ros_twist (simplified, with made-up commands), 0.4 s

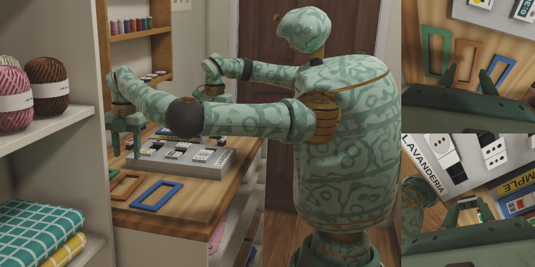R 440 -57 110, -1 0 -100, 97 -22 -1, 43. L 619 239 107, 0 1 -100, -100 0 0, 53. Base. Camera 74 1246 532, 29 -91 -31, -95 -30 0

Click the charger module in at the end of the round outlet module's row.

right_twist: {linear: {x: -0.001, y: 0.104, z: -0.008}, angular: {x: 0.00, y: 0.00, z: 0.46}}
right_gripper: {position: 0.033}
left_twist: {linear: {x: 0.000, y: 0.000, z: 0.000}, angular: {x: 0.00, y: 0.00, z: 0.00}}
left_gripper: {position: 0.053}
cmd_vel: {linear: {x: 0.000, y: 0.000}, angular: {z: 0.000}}
